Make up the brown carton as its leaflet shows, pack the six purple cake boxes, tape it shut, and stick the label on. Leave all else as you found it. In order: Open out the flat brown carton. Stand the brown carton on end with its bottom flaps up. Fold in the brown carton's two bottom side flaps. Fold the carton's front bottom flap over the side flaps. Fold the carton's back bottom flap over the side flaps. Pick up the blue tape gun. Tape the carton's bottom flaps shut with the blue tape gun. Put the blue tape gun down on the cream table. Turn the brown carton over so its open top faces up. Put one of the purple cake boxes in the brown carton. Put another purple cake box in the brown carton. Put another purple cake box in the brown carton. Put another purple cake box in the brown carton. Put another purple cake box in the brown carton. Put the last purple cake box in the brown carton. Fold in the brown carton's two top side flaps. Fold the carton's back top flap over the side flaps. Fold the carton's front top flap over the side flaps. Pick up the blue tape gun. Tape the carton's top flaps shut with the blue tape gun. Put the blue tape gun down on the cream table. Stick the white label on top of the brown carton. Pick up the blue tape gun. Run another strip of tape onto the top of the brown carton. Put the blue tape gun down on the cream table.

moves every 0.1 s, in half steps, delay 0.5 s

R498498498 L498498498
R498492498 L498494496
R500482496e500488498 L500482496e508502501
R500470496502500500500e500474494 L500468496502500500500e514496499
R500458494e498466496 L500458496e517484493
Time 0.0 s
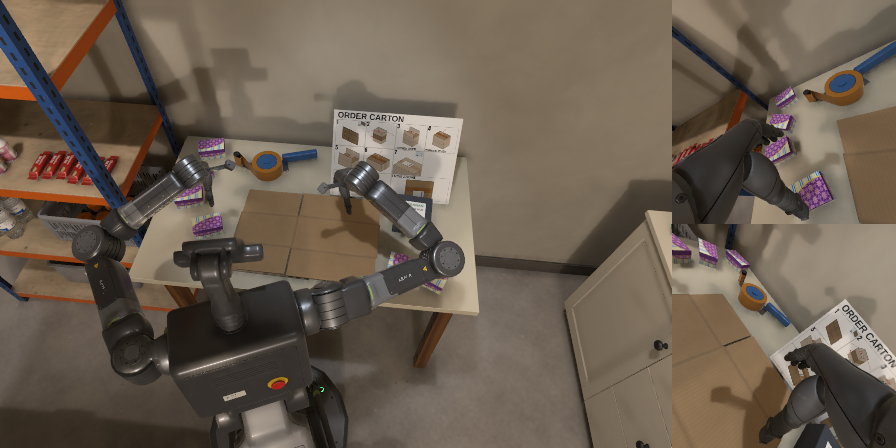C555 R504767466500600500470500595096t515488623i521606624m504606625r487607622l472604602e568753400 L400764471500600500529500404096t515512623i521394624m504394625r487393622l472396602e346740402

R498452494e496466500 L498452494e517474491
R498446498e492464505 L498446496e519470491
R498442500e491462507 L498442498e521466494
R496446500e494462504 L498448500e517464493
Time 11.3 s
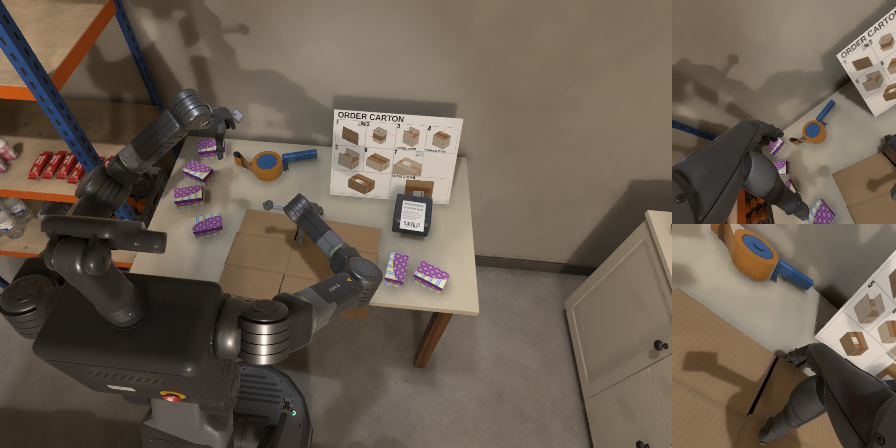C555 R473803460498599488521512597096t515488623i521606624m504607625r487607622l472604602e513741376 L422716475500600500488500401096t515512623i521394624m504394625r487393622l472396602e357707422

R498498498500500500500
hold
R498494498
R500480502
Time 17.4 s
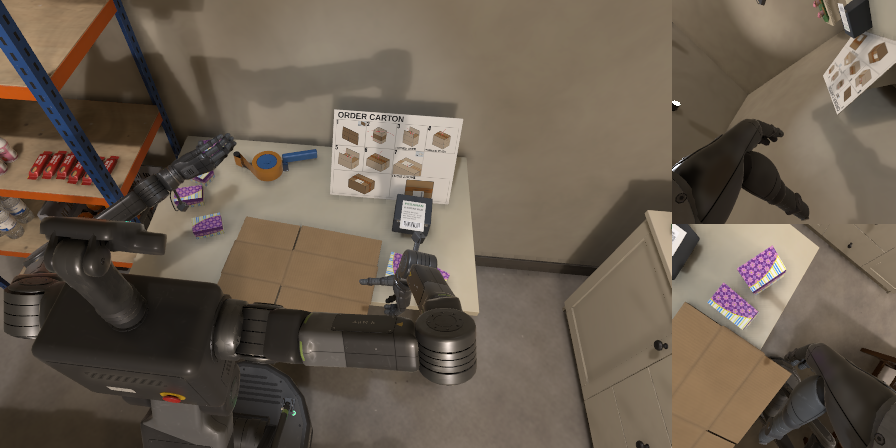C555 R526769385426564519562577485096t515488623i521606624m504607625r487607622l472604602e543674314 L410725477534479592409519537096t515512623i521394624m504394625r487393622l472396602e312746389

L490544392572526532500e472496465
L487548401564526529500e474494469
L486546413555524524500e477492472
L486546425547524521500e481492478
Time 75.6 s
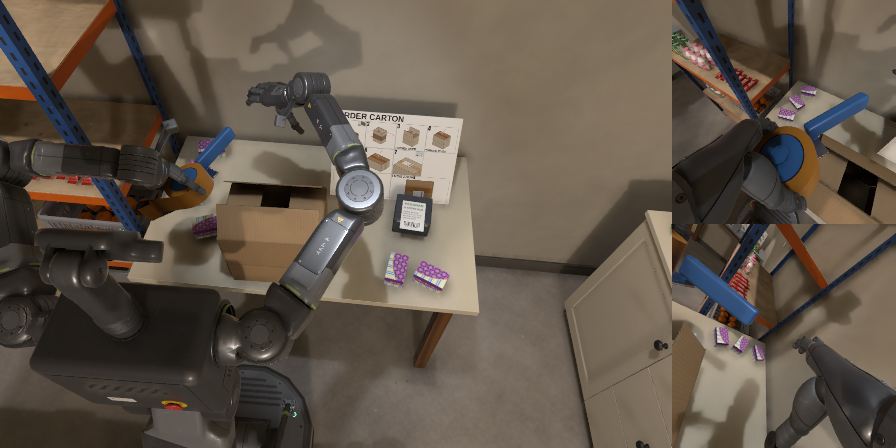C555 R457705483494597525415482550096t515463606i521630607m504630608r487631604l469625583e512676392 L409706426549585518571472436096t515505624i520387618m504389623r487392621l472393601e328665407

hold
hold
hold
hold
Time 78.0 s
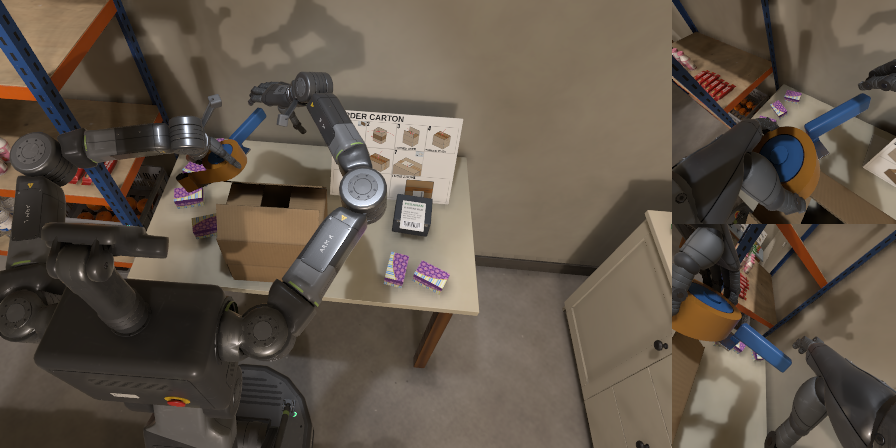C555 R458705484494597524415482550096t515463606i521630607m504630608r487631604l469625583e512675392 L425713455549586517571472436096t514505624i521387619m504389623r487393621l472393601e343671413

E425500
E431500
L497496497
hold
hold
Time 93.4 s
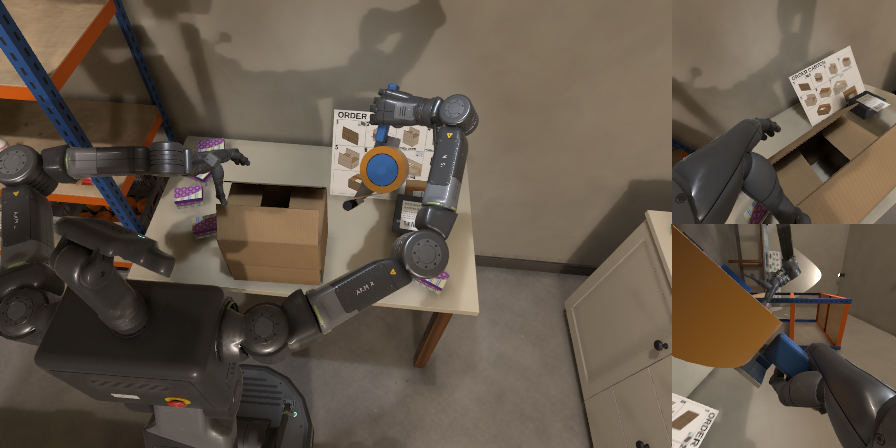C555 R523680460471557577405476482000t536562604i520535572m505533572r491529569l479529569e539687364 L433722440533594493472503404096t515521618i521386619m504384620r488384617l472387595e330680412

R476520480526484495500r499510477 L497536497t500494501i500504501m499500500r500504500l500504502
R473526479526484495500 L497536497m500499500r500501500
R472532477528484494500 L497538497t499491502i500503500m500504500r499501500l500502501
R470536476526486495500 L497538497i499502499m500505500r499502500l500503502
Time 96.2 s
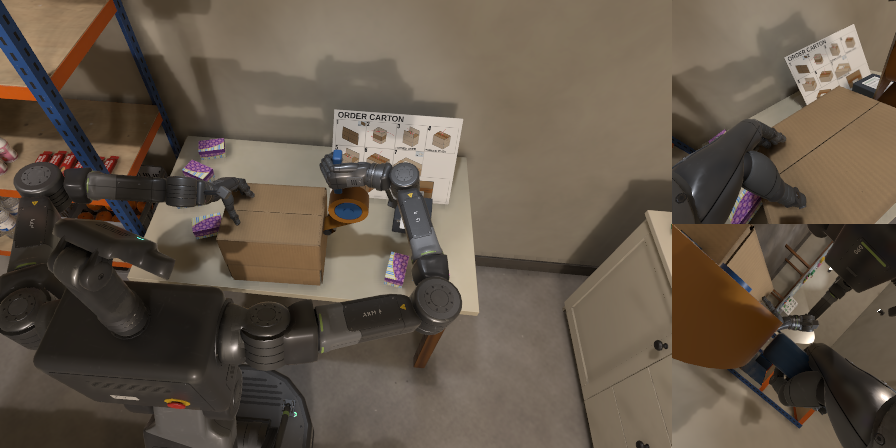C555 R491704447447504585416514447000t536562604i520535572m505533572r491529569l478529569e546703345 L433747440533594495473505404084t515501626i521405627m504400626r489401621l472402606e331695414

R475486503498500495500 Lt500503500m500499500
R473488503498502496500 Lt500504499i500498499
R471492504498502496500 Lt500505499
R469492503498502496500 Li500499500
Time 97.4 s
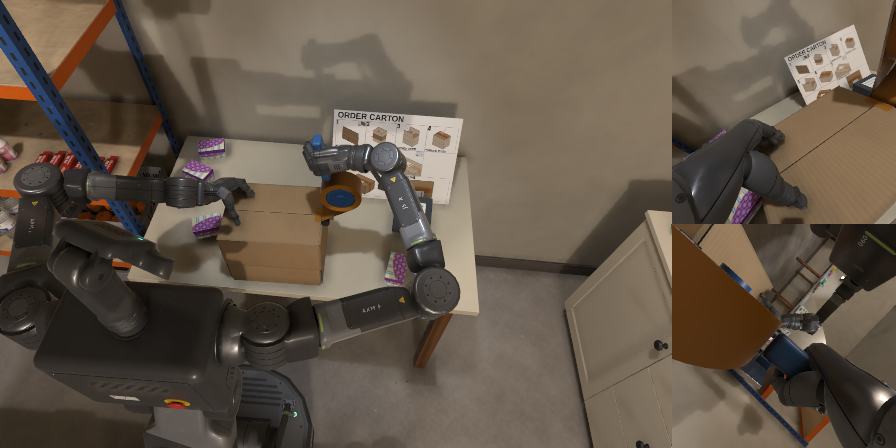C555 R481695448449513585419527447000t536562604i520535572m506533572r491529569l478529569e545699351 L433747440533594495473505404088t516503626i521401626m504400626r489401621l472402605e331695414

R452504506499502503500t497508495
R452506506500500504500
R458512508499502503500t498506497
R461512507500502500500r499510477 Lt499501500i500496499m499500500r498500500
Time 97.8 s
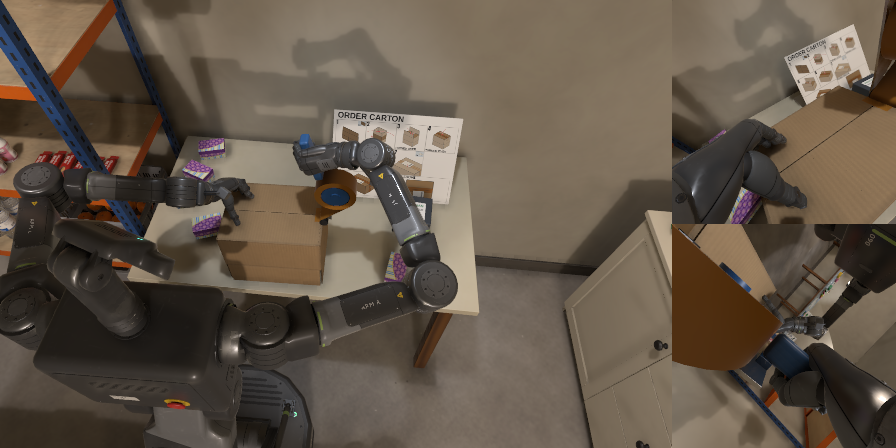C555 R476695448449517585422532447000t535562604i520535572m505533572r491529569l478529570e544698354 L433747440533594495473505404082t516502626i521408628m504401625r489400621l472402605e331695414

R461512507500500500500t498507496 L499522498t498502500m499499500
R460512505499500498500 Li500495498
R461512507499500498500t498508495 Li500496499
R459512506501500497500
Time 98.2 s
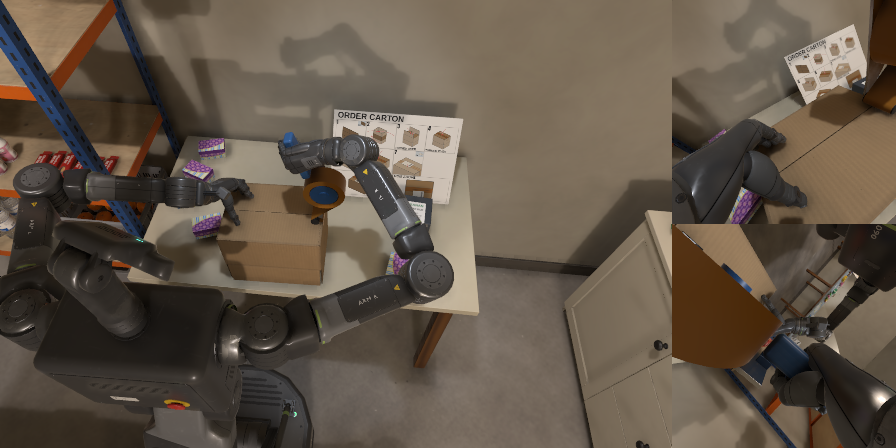C555 R466695449450520584424536446000t535563603i519535572m505533572r491529569l478529569e542696359 L433747440533594495472505404083t517501626i520406628m505401625r489399621l472401605e331695414

R463510506502500499500t498509495 L498510496t499503499
R471510504500500500500t498509494 L498488496r499499501e497484499
R477510504 L503478483499504494500t499504499i501497499m500499500
R479510503501500502500t498509494 L508474464503512488500t499504499i501496499m500499500
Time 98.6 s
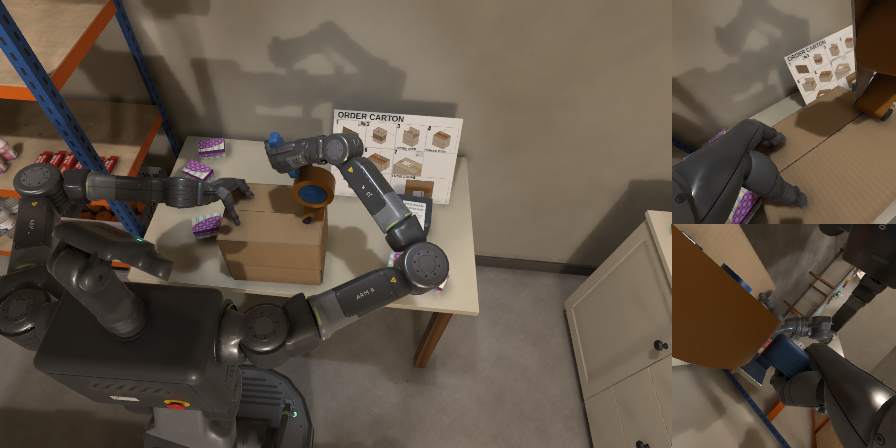C555 R459696449452524584425539446000t535563603i519535572m505533572r491529569l478529569e540694364 L433747440533594495472505404084t516502626i520405627m504401625r489400621l472401605e331695414

R478510499t498509494 L509488443503518483500
R475508498501500502500t498510494 L512490435504520480500
R476508500501500502500 L514500430505520478500t500501500
R478510501t498510493 L514502430505520478500
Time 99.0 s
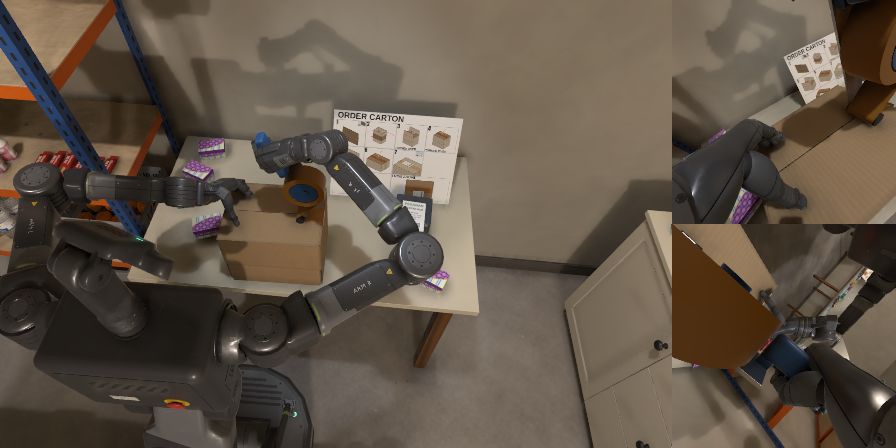C555 R452697450452526584427541446000t535564603i519535572m505533572r491529569l478529569e538691367 L433746439533594494472504404088t515504625i520403627m504400625r488398622l472401605e330693414

R478510501501500502500 L514504430505522478500
R478510501 L515504432505522478500
R478508499501500502500t497510493 L515506432505520478500
R478508499t497511493i501507482 L515508436504518480500
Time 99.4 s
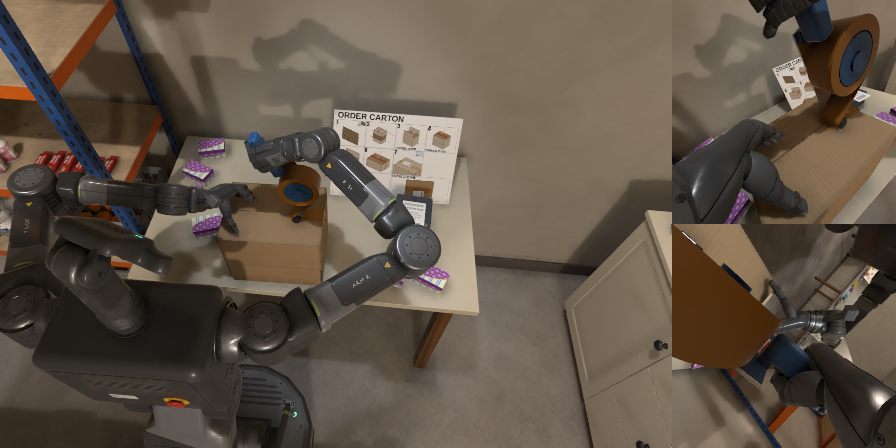C555 R448697451453527584428543446000t535564603i519535572m505533572r491529569l478529569e536690370 L436743428543590492461511408093t515507624i521399626m504399625r488398622l472401605e326699412

R478508501501500502500 L511514447503516483500
R480508500 L509522461503512488500e496562482
R478508501501502502500 L505528476503508492500e495566478
R478508501 L501530488500504496500e496562476
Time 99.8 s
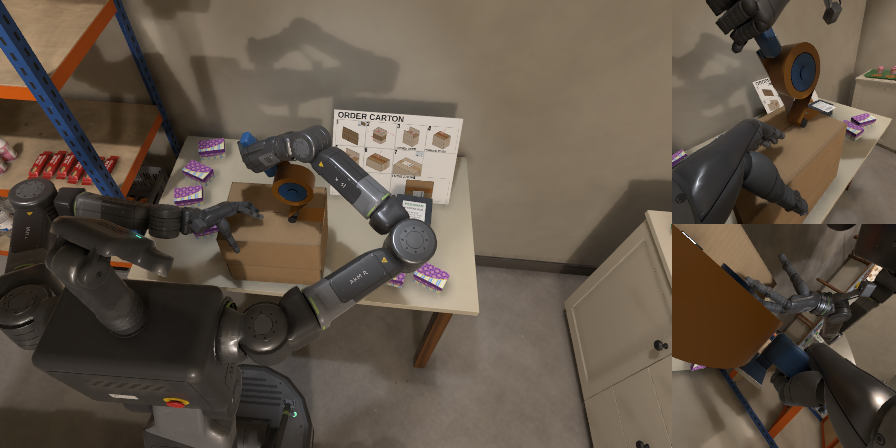C555 R444698451454528584429544446000t535564602i519535572m505533572r491529569l478529569e534689372 L440744413556582488450521416094t515508624i521399626m504399625r488398622l472400605e322709409

R483508501502500504500 L497520499e495540480
L498514501r499501500
Rt497512492
Lr497504501
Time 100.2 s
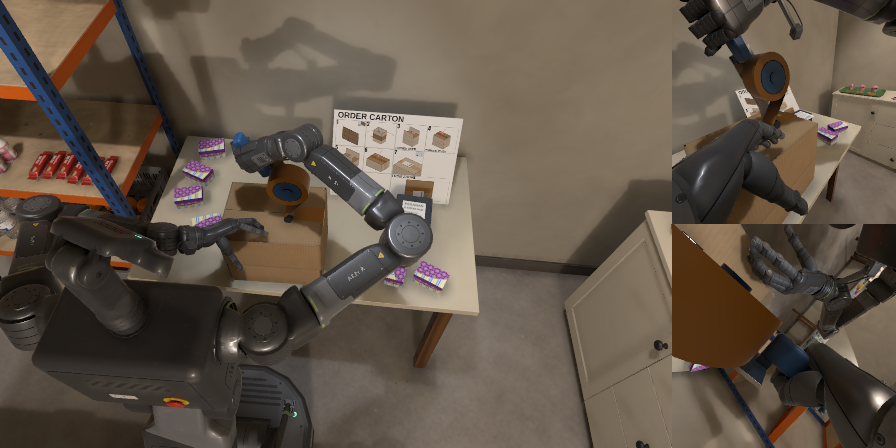C555 R441698451454529584430546446000t535564602i520535572m505533572r491529569l478529569e533688374 L443747404562577485445529422094t515508624i521399626m504399625r488398622l472400605e321718407

hold
R486510502501500502500 Lr496505501
R464516503499500498500
R447520504499500494500t497512491 Lr496505502
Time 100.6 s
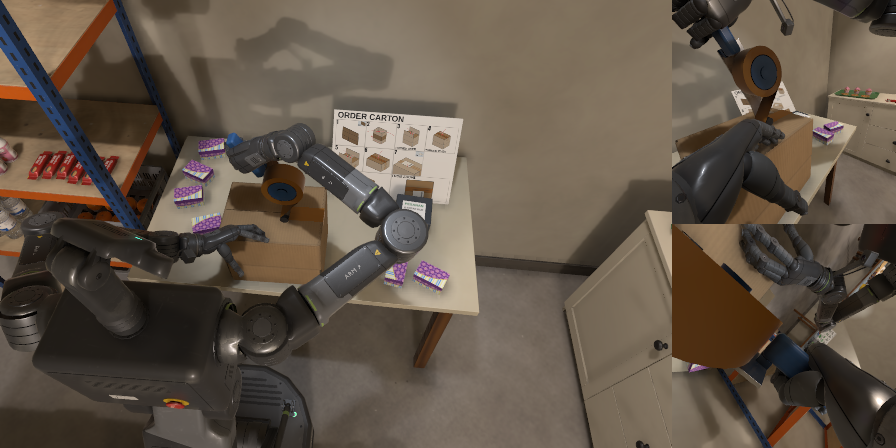C555 R438699451455529584430547446000t535564602i520535572m505533572r491529569l478529569e531688376 L443750402564575485444532423094t515508624i521399626m504399625r490395621l472400605e320727403

R441520505499500494500r499510477 Lr495506502
R443520504500500496500 L498508501
R444520503500500496500 Lr495507502
R443522504500500496500t498512492
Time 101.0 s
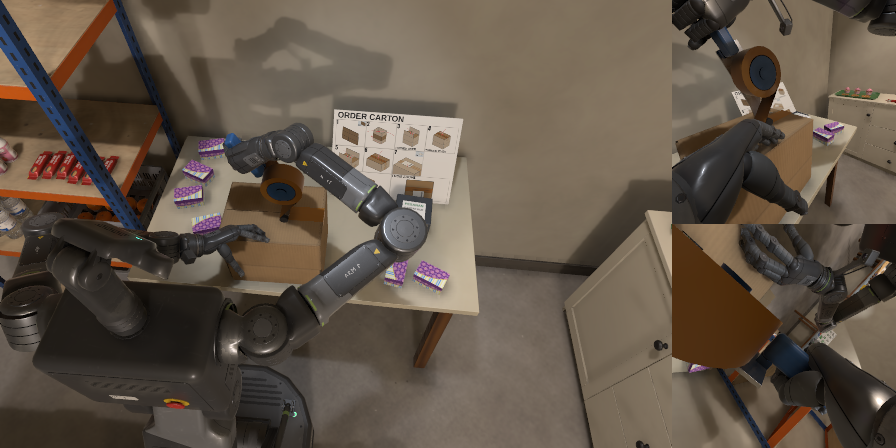C555 R436699451455530584431548446000t535565602i520535572m505533572r491529569l478529569e531687377 L443750402564575485445532423094t515508624i521399626m504399625r490396620l472400605e320727403

R443522504500500496500 Lr495508502
R443522506500500496500
R443520506503500497500 Lr495509502
R443520506503502497500e459488525
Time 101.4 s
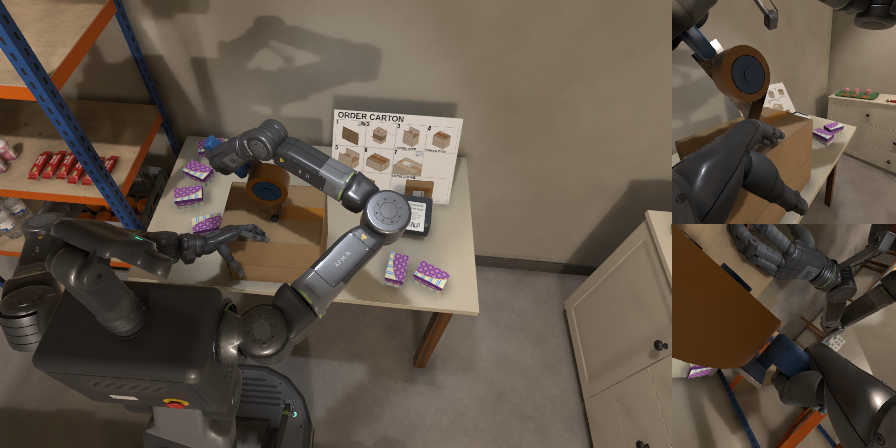C555 R425702452457535583436553445000t535565602i520535572m505533572r491529569l478529569e523683385 L443750402564575485444532423094t515508624i521399626m504399625r489396621l472400605e320727403

R444520503501500497500e458490523 Lr495510502
R443520504501500497500e455492522
R443518504501500497500 Lr495510502
R445518505501500497500 Lr494511502
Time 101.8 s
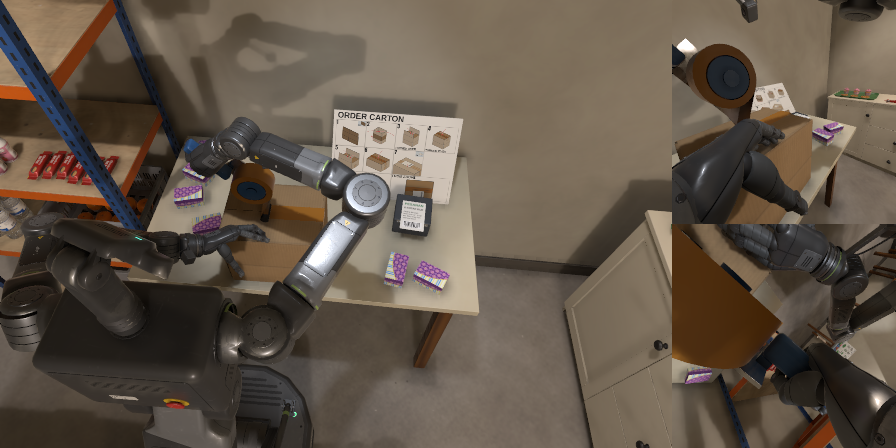C555 R413705452460540583442559444000t535565602i520535572m505533572r491529569l478529569e513679392 L443750402564575485444533424094t515508624i521399626m504399625r488396621l472400605e320727403

R445518505501500497500t498512492i501507482
R445518505501500497500
R443518504501500497500 Lr495512503
R445516505501502497500
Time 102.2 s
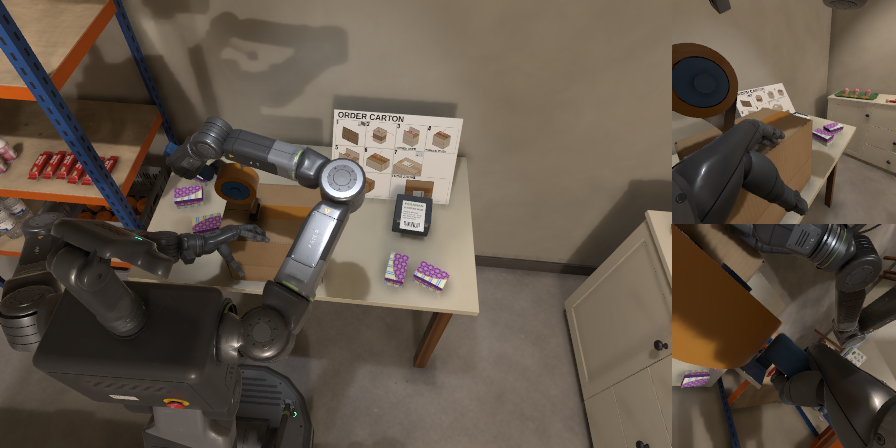C555 R400709453464544582448564443000t535565602i520535572m505533572r491529569l478529569e498673399 L443750402564575485444533424094t515508624i521399626m504399625r488396621l472400605e320727403

R451514504501502497500
R458514504502500499500 Lr495512502
R461514502502500499500t498511492
R464512503502500499500 Lr495513502
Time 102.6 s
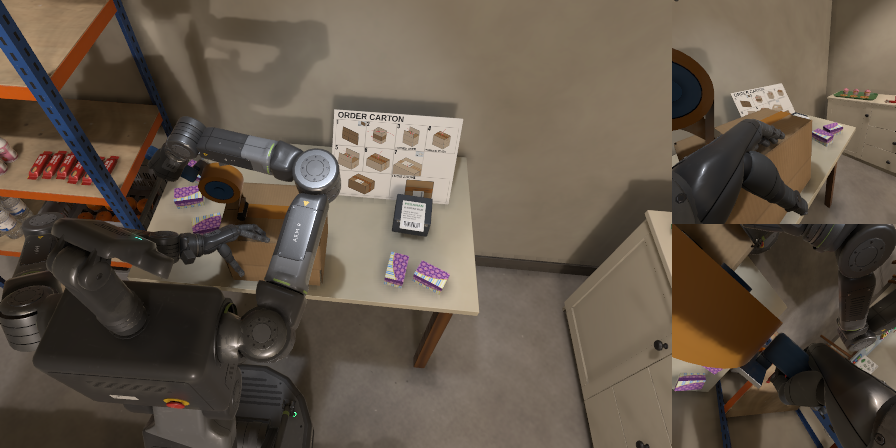C555 R390711453466547582453567442000t536565602i520535572m505533572r491529569l478529569e489672402 L443750402564575485444533424094t515508624i521399626m504399625r487397621l472400605e320727403

R464512503502500499500
R467512504502500499500r498510477
R470512502 Lr495513501
R475510503501502502500
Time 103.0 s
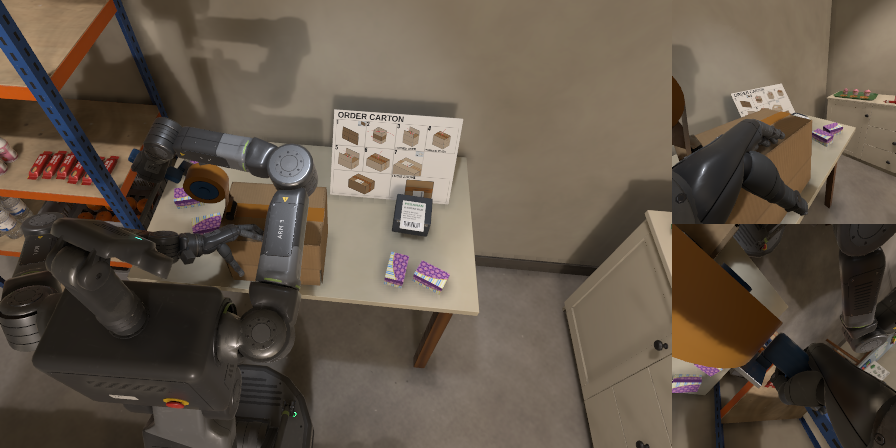C555 R380714454469549582457570442000t536565602i520535572m505533572r491529569l478529569e476671405 L443750402565575485444533424094t515508624i521399626m504399625r488397622l472400605e320727403

R481506502502502499500r499510477
R488508499501500497500e488516503 Lr495513502
R501516497e499524507 Lr495513502
R510516498e507520506
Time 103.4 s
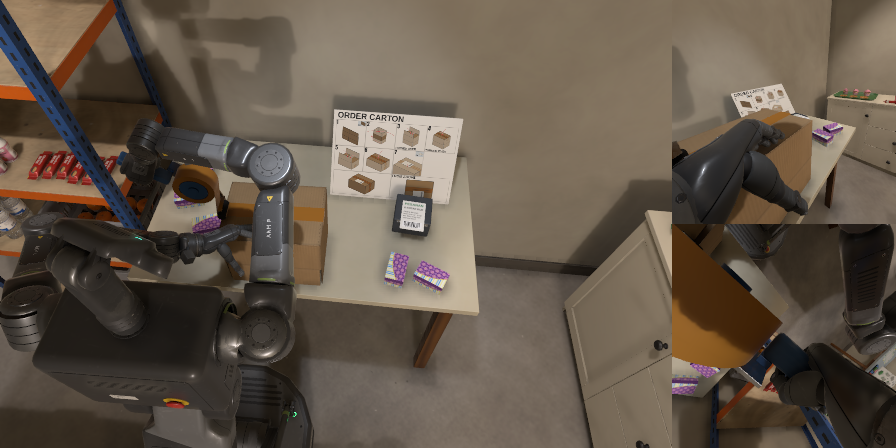C555 R372717454471550582461571442000t536565601i520536572m505533572r491529569l478529569e465671405 L443750402565575485444533424094t515508624i521399626m504399625r488397622l472400605e320727403

R518508496
R518506496
R516506497
R514512498t497510494
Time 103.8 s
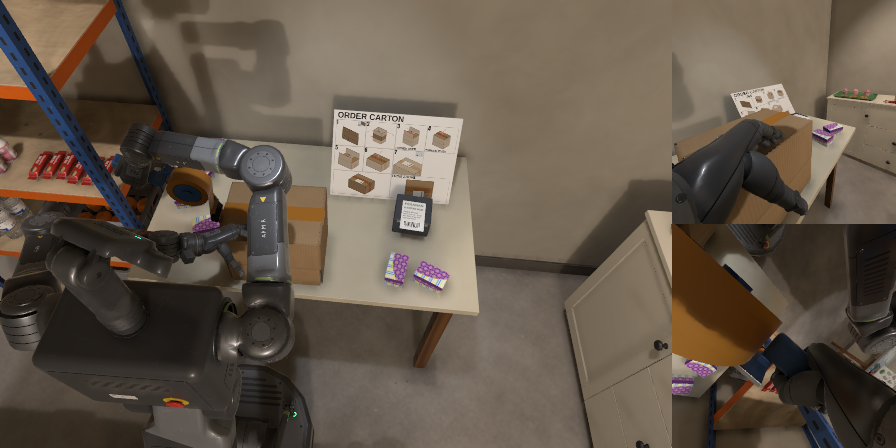C555 R369720455472549582460572443000t536565601i520536572m505533572r491529569l478529569e463675406 L443750403565575485444533424094t515508624i521399626m504399625r488398621l472400605e320727403

R512516497
R509520496
R509522496t498510493 Lr495514502
R508522499
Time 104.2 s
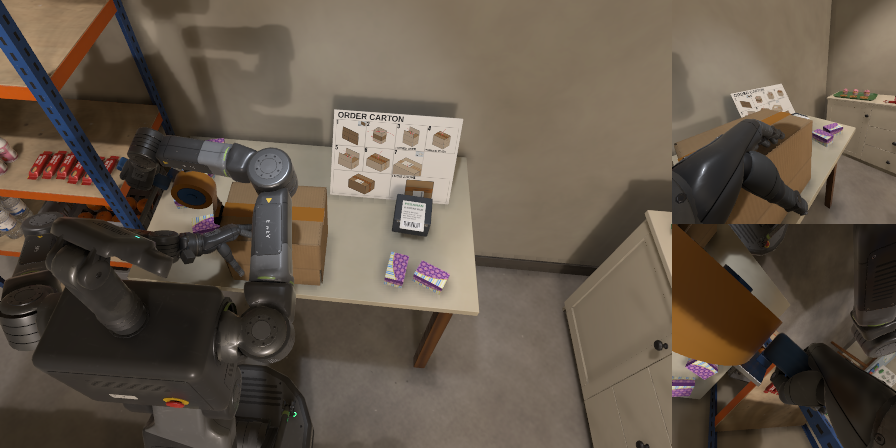C555 R371723455471549582459572443000t536566601i520536572m505533572r491529569l478529569e466677407 L443750403565575485444533424094t515508624i521399626m504399625r488398621l472400605e320727403

R508522499i501507481
R507516497
hold
hold
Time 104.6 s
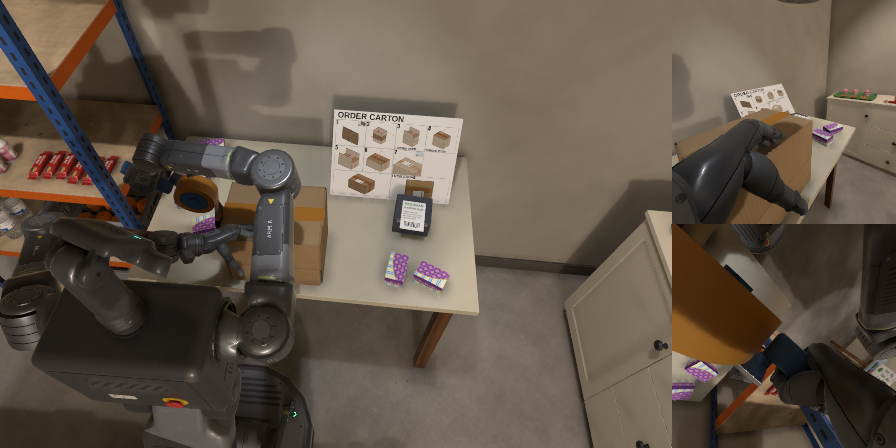C555 R372727454471548583458571444000t536565602i520536572m505533572r491529569l478529569e467679407 L443750403565575485444533424094t515508624i521399626m504399625r488398621l472400605e320727403

R505496498499498492500t497509494
R491486500498498501500 Lr495514503
R478470499499498513500
R475454498500498529500
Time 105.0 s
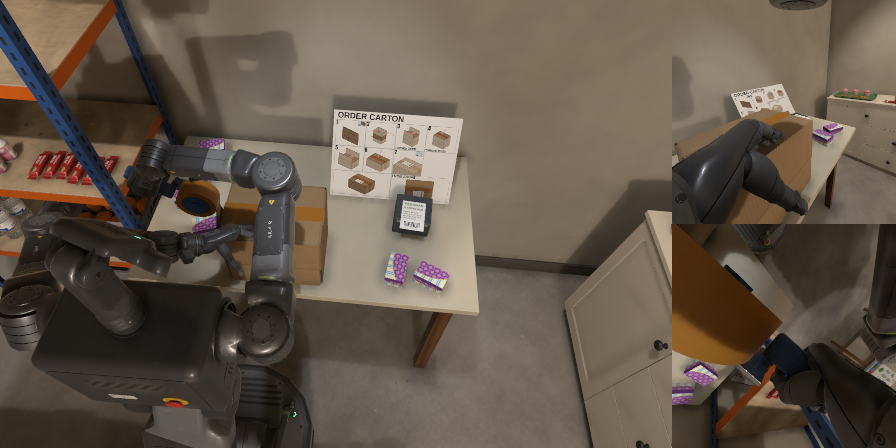C555 R372730455471548583458571444000t536565602i520536572m505533572r491529569l478529569e467681408 L443750403565575485444533424094t515508624i521399626m504399625r488398621l472400605e320727403

R486446498501500541500 Lr495513502
R505444498502500548500i500507481
R520446495503500549500t498509494
R526446495502500552500
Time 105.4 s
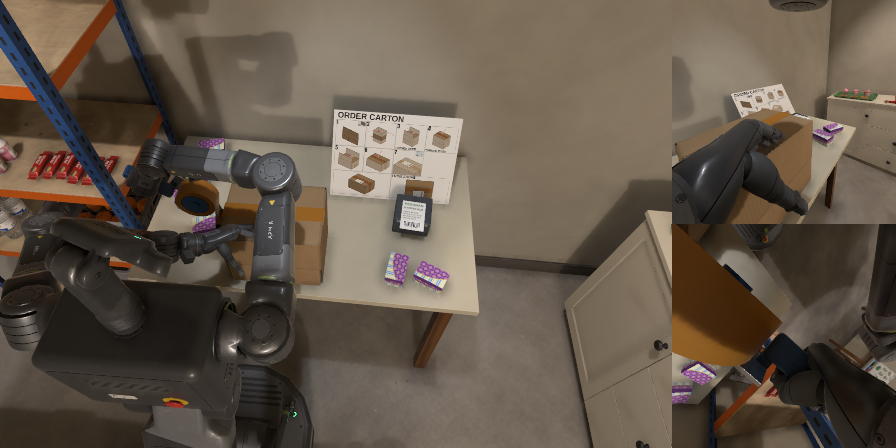C555 R370728455468546583454569444000t536565602i520536572m505533572r491529569l478529569e467681408 L443750403565575485444534424094t515508624i521399626m504399625r487399622l472400605e320727403

R524448496502500548500e563542489 L500508500r495513501
R516450497501500530500e538516492 L499486498e505498502
R505452496e512486497 L499464498e508490507
R498468495e502482499 L498466496r497508501
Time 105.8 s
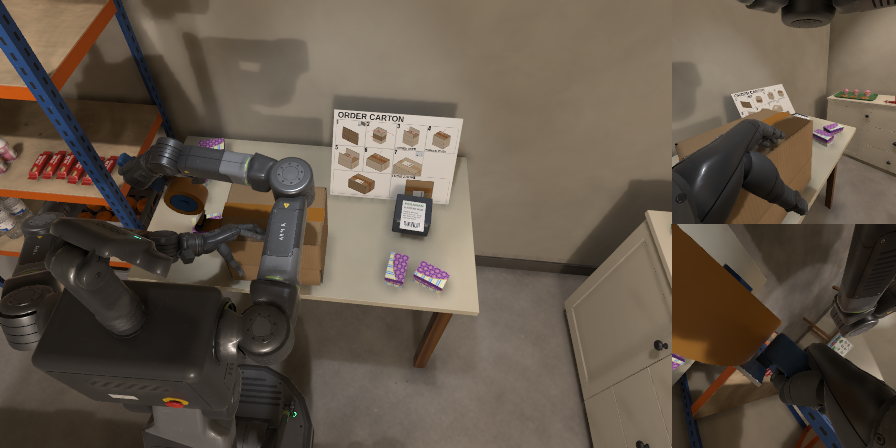C555 R368718455456533583435553445000t536565602i520536572m505533572r491529569l478529569e475685408 L443750403565575485444534424094t515508624i521399626m504399625r487398622l472400605e320727403

Rt498509495e496488500 Lr500495500
Lr502491499
Lr502490499
Ri501507481 Lr502493499
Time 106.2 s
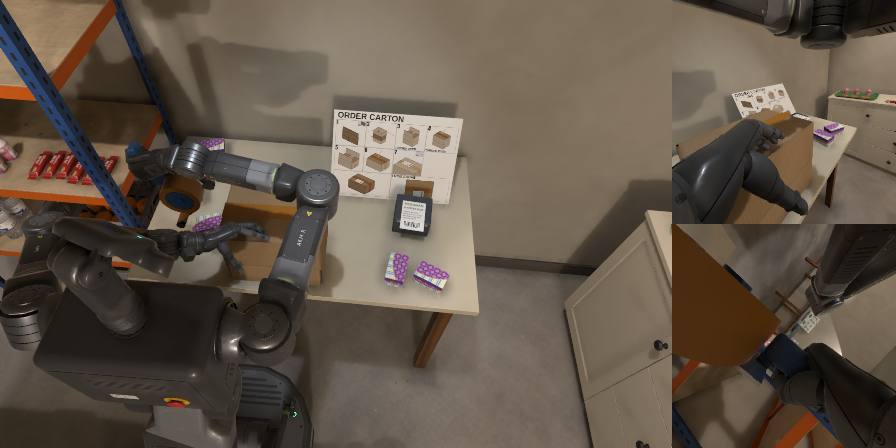C555 R372706455448518584423532445000t536565602i520536572m505533572r491529569l478529569e488692406 L443746403564575484444531423094t515508624i521399626m504399625r484409623l471400605e321727403

Rm500512484 Lr502496499
R503498497 L502500499
L504500498
R503496497 Lr501500500
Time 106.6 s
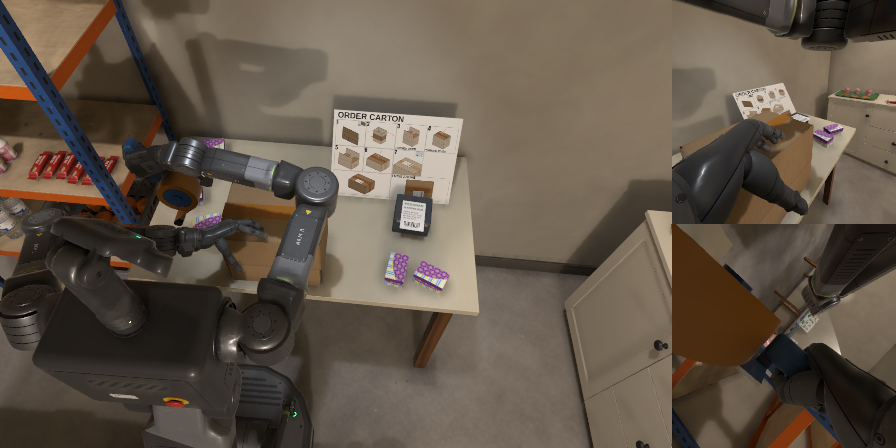C555 R371705455448518584423533445000t536565603i520536572m505533572r491529569l478529569e488691406 L443744403564575484444530423094t515508624i521399626m504399625r485402623l471400605e321725404

R503496497
hold
Rt497510493
R514494507489506500500 Lt500506498i500494498m500494499r500494499l500495497
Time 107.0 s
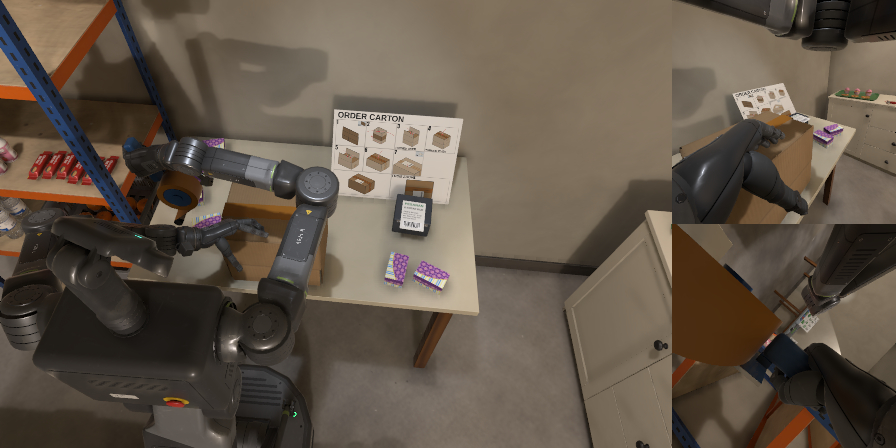C555 R372705455448518584423533445000t536565603i520536572m506533572r491529569l478529569e488691406 L443744403563576484444530423094t515508624i521399626m504399625r487398622l472400605e321725404

R541484528470518507500 Lt500513495i500488495m500488497r500488496l500489493
R563476548455530512500 Lt500515493i500485492m500485493r500485493l500485489
R573472555449534514500 Lt499515491i500485491m500487492r500485491l500488491
R573476555447536515500m499512485 Lt499509494i500487492m500490494r500491494
R572480553447534515500e516486493 Li500490493r500495497l499496496
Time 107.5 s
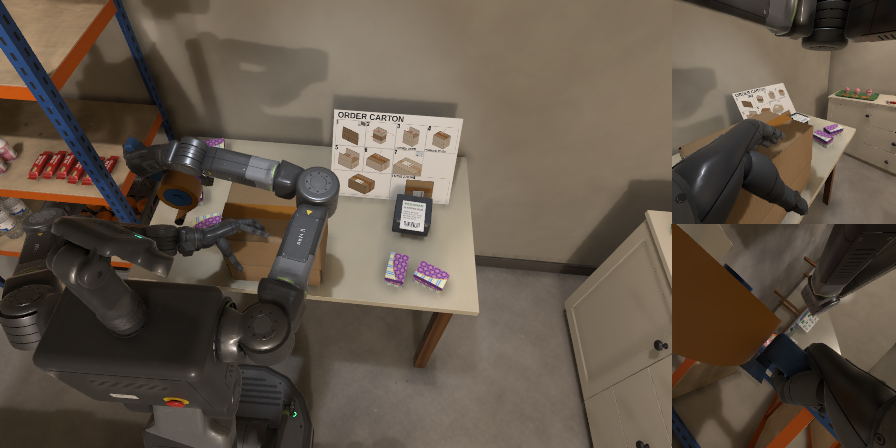C555 R372705455449519584423533445000t536565602i520536572m506533572r491529569l478529569e488691406 L443745403563576484444530423094t515508624i521399626m504399625r488398622l472400605e321725404

R571488551447534515500e513490494 Lt501501498i500493494l499496496
R574502548449534514500e515498493 Lt501501499i500494495m500499499l499496496
R574518541449534514500e517504494 L500482496500498500500m500500499l499496497e501500502
R572534533453530512500e519510494 L498448490498496501500i500501500e507474516
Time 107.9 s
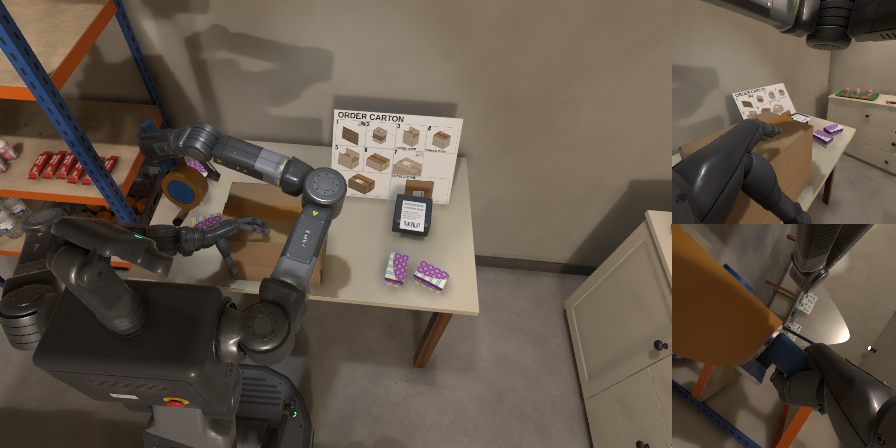C555 R383702464461537584412512454000t536565602i520536572m506533572r491529569l478529569e492690405 L443745403563576484444530423096t515523617i521387621m504384619r488382615l473388597e321725404

R571540527457528513500t498509494e521514493 L493414494494486501500i500503501e512448527
R570550523459526512500i500507480e521520493 L482400515486470504500l500499499
R569548522459526512500e518518492 L473394532480456505500i500501500
R567550522457526513500 L469394543476446504500
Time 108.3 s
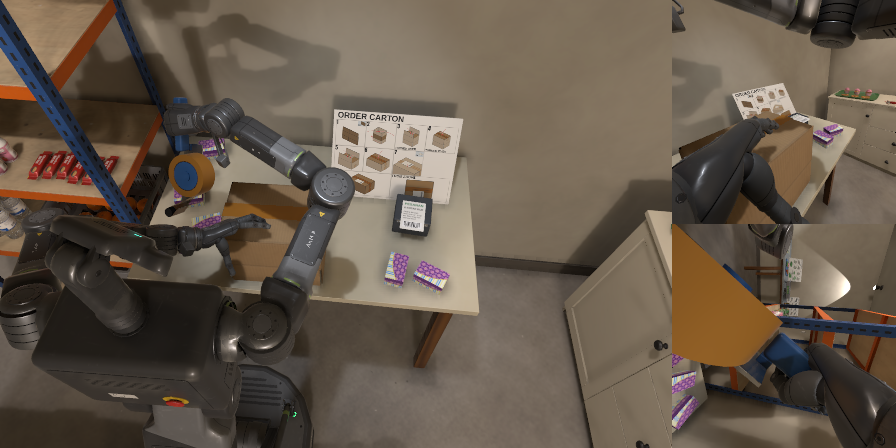C555 R401702476476566571403486481000t536565602i520536572m506533572r491529569l478529569e497689403 L443745403563576484444530422096t515528614i521377614m504378616r488378612l472384594e322725404

R565548523459526512500 L467396548474444505500
R567550522459526512500 L466394551472442506500
R556540517467520509500 L467402554473442508500
R529520507480512505500 L466414561473440508500
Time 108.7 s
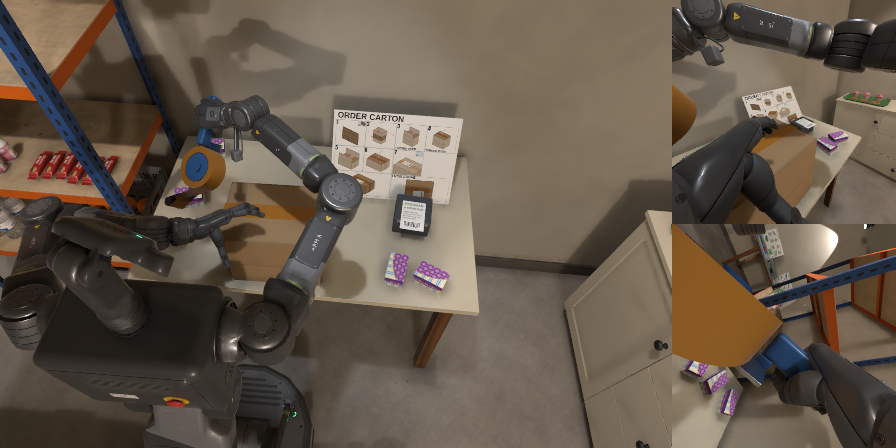C555 R416713482481583553404474507000t536565602i520535572m506533572r491529569l478529569e501693401 L441727405565575488457523413096t515528614i521379615m504378615r488377612l471382591e325713410

L466440570474442505500
L465468582474442505500e512440497
L467492587476446504500e507440492
R498494496496500502500 L468502589476446506500e509442491
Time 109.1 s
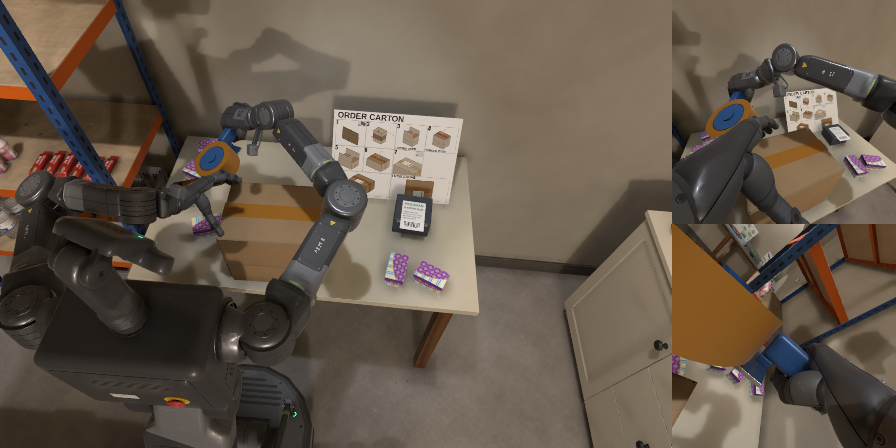C555 R430725486481593532410471532000t536565602i520535572m506533572r491529569l478529569e503697401 L434706416564577500495504400096t515528614i521379615m504378615r488377612l471382591e332694414

L470508590476448506500e516446491
L471506587478450505500e523450492
L476504572482458504500e523456492
L485500535492476501500
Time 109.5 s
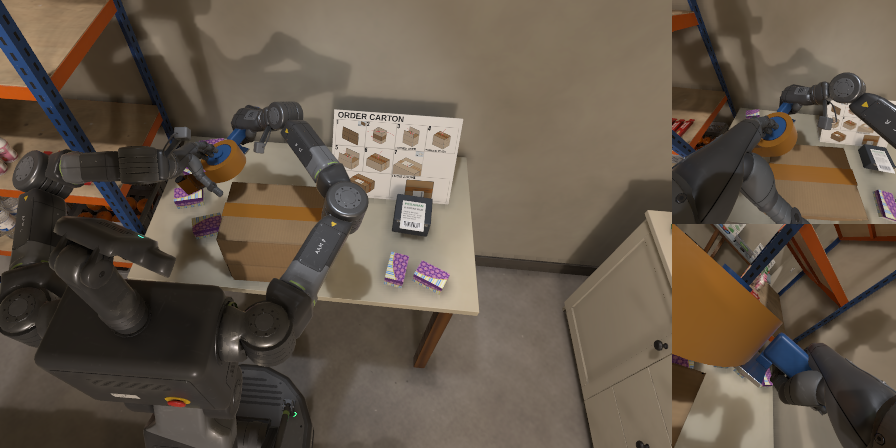C555 R432726487482594529411472536000t536565602i520535572m506533572r491529569l478529569e503697401 L427696432559580510536486408096t515528614i521379614m504378615r488377612l471382591e335681414

R498496496r499510477 L493498508
hold
L498498496
R498496496496500502500
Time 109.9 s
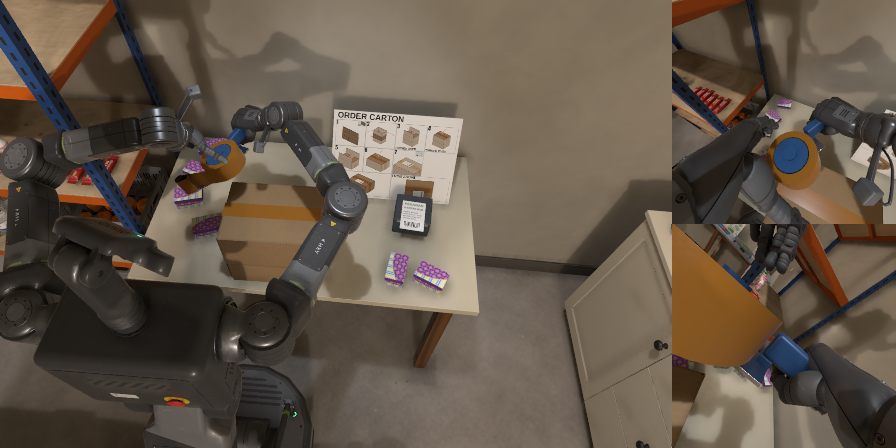C555 R432726487481594528411471536000t536565602i520535572m506533572r491529569l478529569e503697401 L421698449551584516564474428096t515528614i521379614m504378615r488377612l471382591e338673412

Ri501507481 L501500497t500498502i500503502m500502502r500503502l500502502
Rt497509495 L505510498t500495504i500505504m500505504r500506504l500504504
L512524497t500495503l500504504
L514532496r500503502
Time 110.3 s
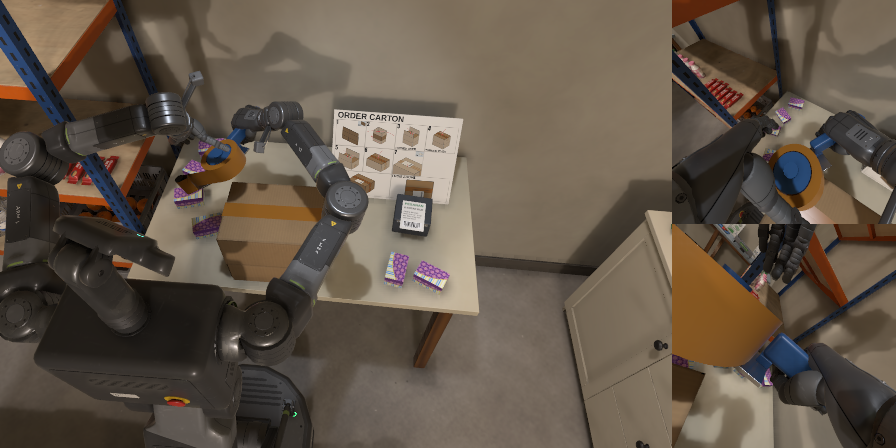C555 R432726487481594528411471536000t536565602i520535572m506533572r491529569l478529569e503697401 L419698454549585518572472436096t515528614i521379614m504378615r488377612l471382591e340670412

Rm499512484 L513532494
L511532495i500502500m500501500
L514532496t500497501i500504501m500503501
L514530496t500500501i500499500m500501500
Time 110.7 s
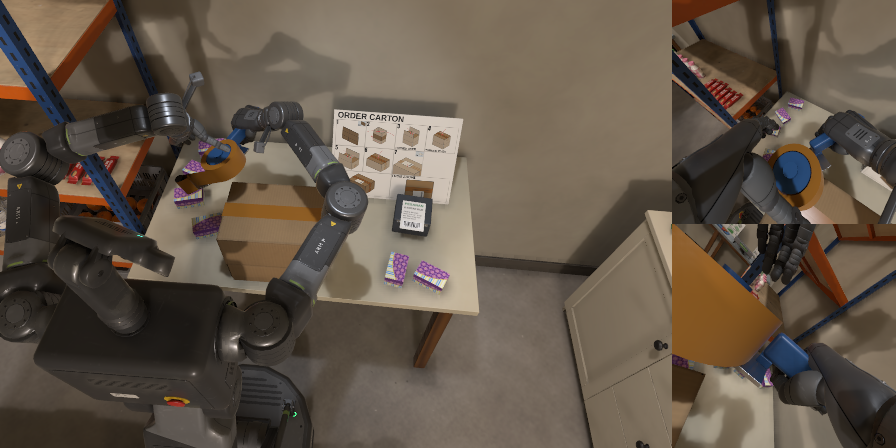C555 R432726487481594528411471536000t536565602i520535572m506533572r491529569l478529569e503697401 L420699455549585518572472436096t515526615i521381616m504380617r488380614l471383593e340670412

Rt498510493 L512530497t500501500i500498499m500499500
L507518497i500498499
R498494496 L501506497m500499500
L498498496
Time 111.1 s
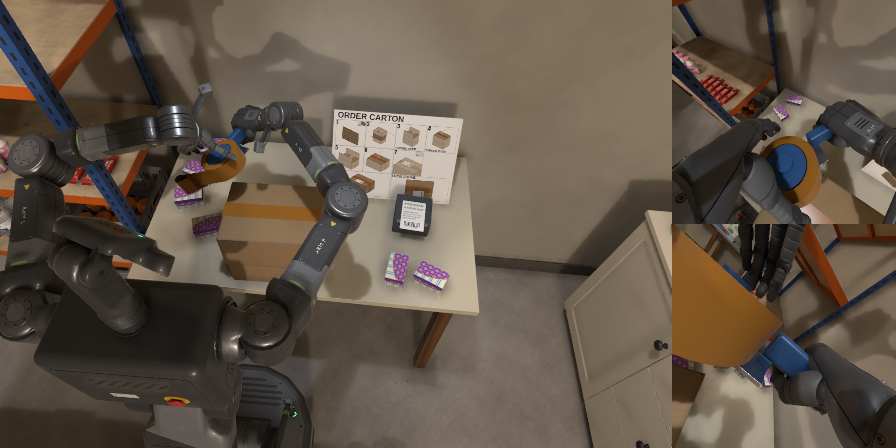C555 R432726487481594528411471536000t536565603i520535572m505533572r491529569l478529569e503697401 L423706454549585518572473436096t515523617i521385619m504383619r488383616l471386595e342673413

hold
Li500501501
hold
hold
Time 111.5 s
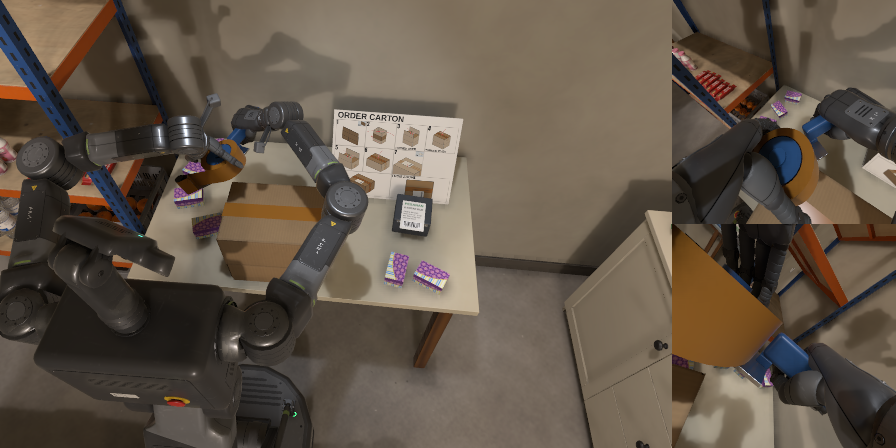C555 R433726487481594528411471536000t536565602i520535572m505533572r491529569l478529569e503697401 L425712454549585518572472436096t515522618i521384618m504384619r488383616l471386595e344676414

L497498497i500502501
hold
Ri501507480
hold
L498498496
Lt500495503i500502501m500505504r500505503l500505504
Lm500505503
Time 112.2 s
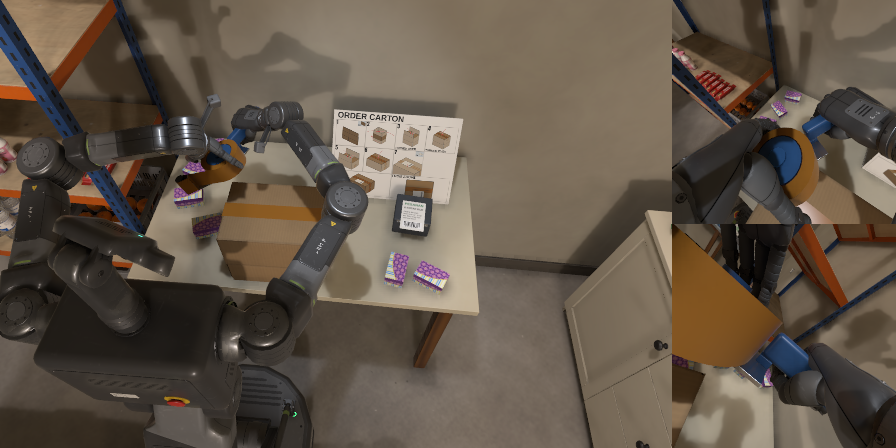C555 R432726487481594528411471536000t536565602i520535572m505533572r491529569l478529569e503697401 L425712454549585518572473436096t515523618i521384618m504383619r488383616l471386595e344676414

Li500501500m500506503r500505503l500505503
Lt500494503m500506503r500505503l500506504
Lt500494503m500505503r500505503l500506504
Li499499500m500505502r500505502
Lt500485504i499506502m500504500r500501500l501500500
Lt501469505i499515505m500509500r500503501
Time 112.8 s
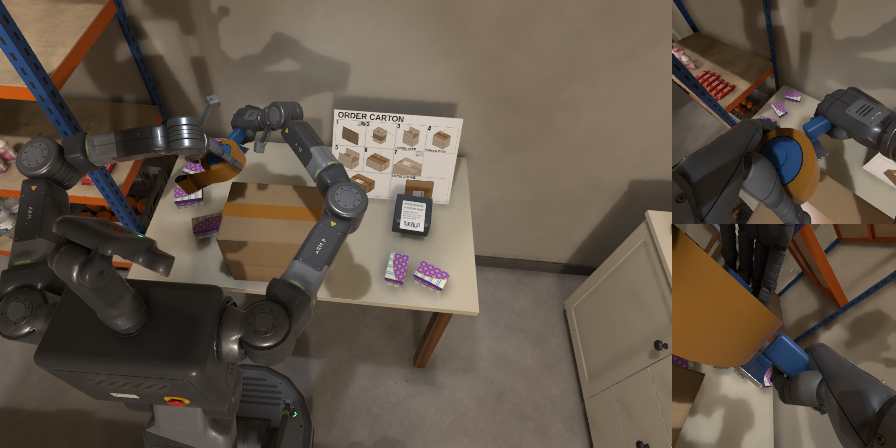C555 R432726487481594528411471536000t536565602i520535572m505533572r491529569l478529569e503697401 L425712454549585518572473436096t515519620i522385619m504387622r488387618l471390598e343676414

Rm499512485 Lt501454503i499522506m500514501r500506502
Lt501459502m500515501r500507502
Li499520506m500516502
hold
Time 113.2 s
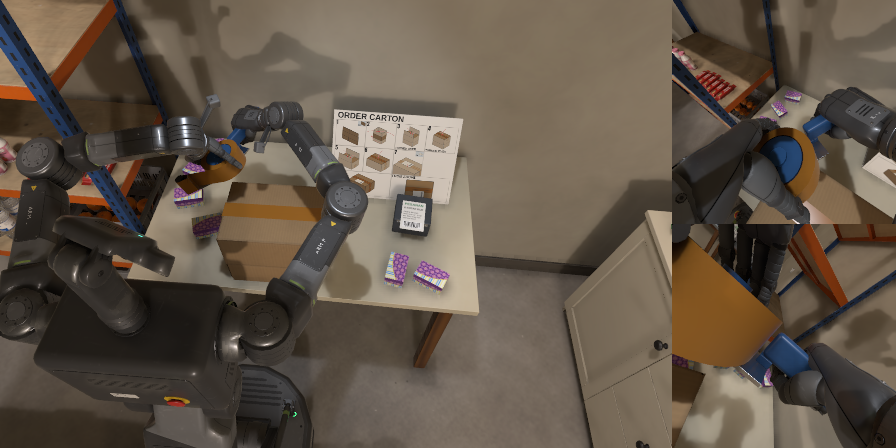C555 R432726487481594528411471536000t536565602i520535572m505533572r491529569l478529569e503697401 L425712454549585518572473436096t515516622i522384618m504390625r488392621l471396603e343676414

Lt500465501
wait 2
R498496496501500502500t499499501i501504496m500503496r499506491l500506487
Rt500485513i501508515m500505504r499505495
R500496496t497453523i503539542m500524530r498512518l499505498
R500496496t484419511i503577539m499560542r496543542l496521527
Rt482422495i501578519m499583530r495585537l494563533 Li499521506m501518502r501508502
Rt488449486i498550496m499568508r499583515l491586513 L498492496496502495500
